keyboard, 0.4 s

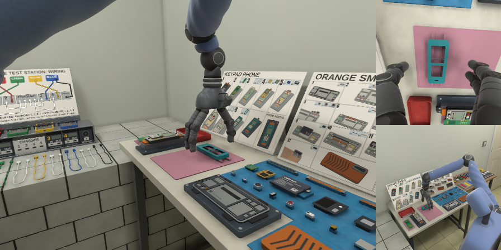R 71 250 761, -2 100 -1, -87 -2 -49, 138, tips 0 -82 177, 15 79 179, -15 79 178. Base. Camera 303, -1 25 97, 100 3 0

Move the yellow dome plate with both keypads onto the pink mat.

> a43 r27 w19 e21 x25 thumb 0 8 0 index 0 -15 0 middle 0 -15 0
